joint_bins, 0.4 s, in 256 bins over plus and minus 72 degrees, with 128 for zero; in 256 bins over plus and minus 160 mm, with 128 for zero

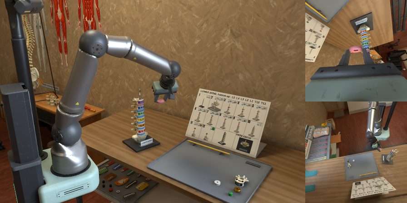R joints 57 18 52 107 27 60 -98, 510 29 312, 13 60 -79, -98 21 0, 39. Torso joints 477. Base. Camera -198 -1058 754, 49 81 -33, 85 -52 -1

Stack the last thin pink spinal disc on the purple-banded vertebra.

115 126 135 116 125 143 133 73 128 128 128 128
